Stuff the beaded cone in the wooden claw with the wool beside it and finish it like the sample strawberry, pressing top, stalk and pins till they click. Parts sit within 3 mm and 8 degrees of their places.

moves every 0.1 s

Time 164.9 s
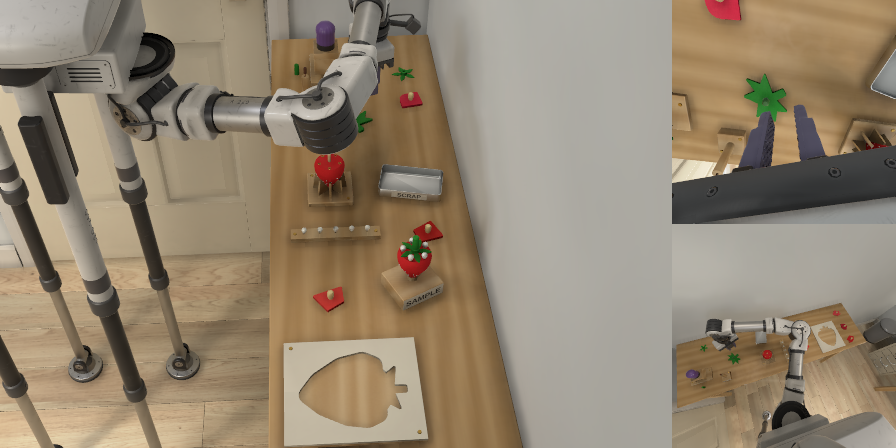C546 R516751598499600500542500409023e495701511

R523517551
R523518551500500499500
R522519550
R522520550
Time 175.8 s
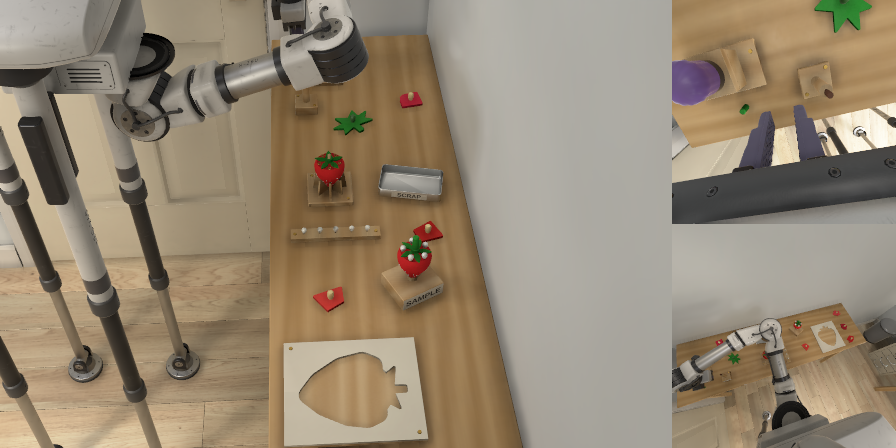C546 R478750631512599500504500400022e499691545

R491528546500500497500
R493535537500500497500
R495537526501499497500
R498533514501499498500
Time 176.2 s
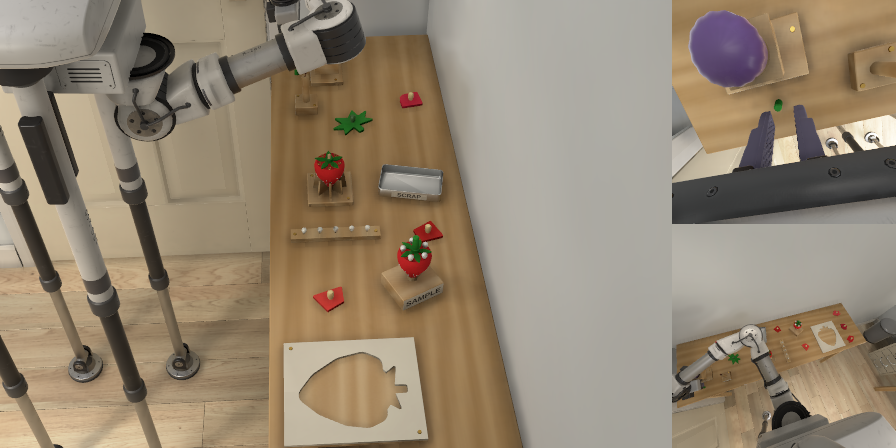C546 R475762646515599500504500400022e498696563

R500525506501499498500
R501513502
R500505500
hold
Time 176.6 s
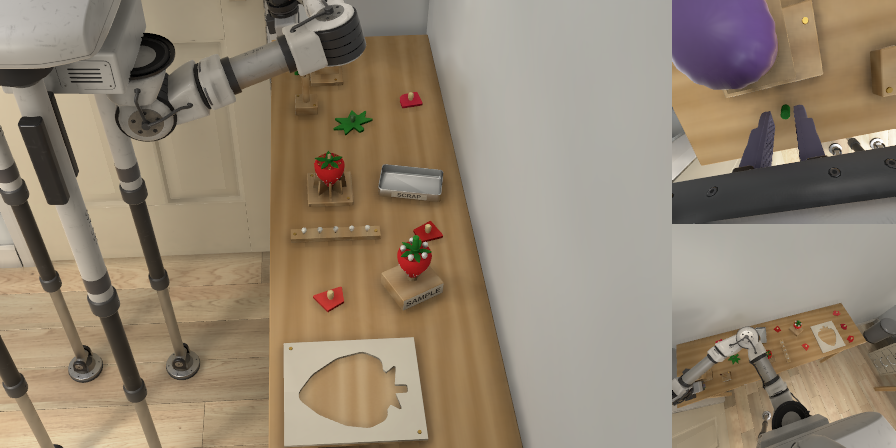C546 R474769648517599501505500400022e499698565

hold
hold
R500504500
R500509500
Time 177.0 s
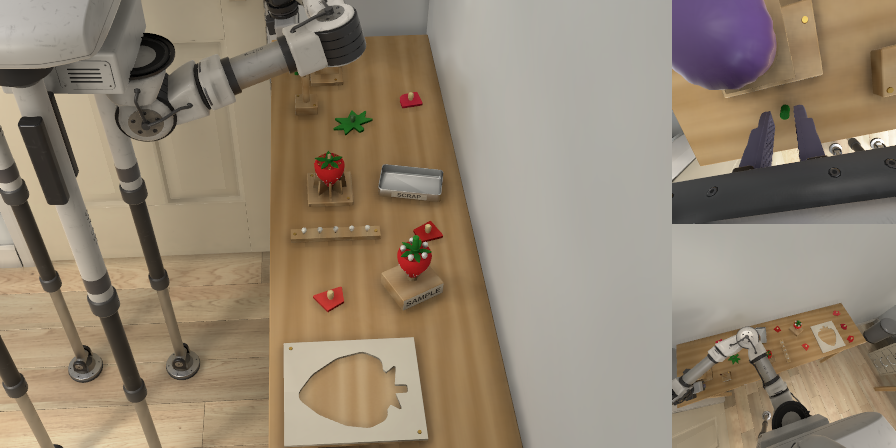C546 R474770648517599501505500400022e499699565

R499515500
R500517500
R500513500
R500507500
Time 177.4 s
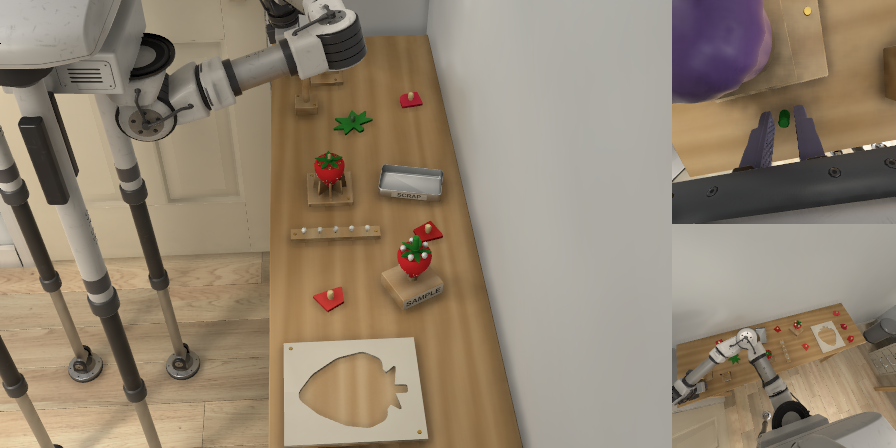C546 R474776648517599501505500400022e499701566

R500503500
hold
hold
R500500500500500500478
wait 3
